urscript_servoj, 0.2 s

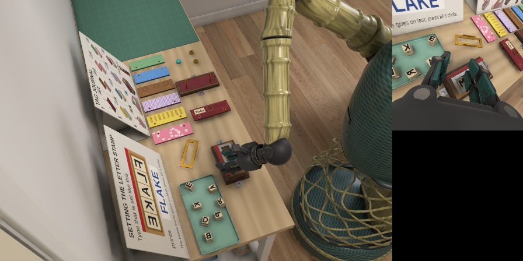R joints 129 -7 61 112 83 76 133, 624 201 107, 65 -22 -72, -31 -95 1, 42. Torso joints 508. Camera 599 847 1203, 11 -57 -81, -99 -10 -6
servoj([2.2554, -0.1136, 1.0635, 1.9517, 1.4411, 1.3213, 2.3197])
rq_move(160)
set_torso([0.508])

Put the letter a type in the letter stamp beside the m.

servoj([2.2496, -0.0386, 1.0533, 2.0239, 1.2641, 1.1610, 2.1496])
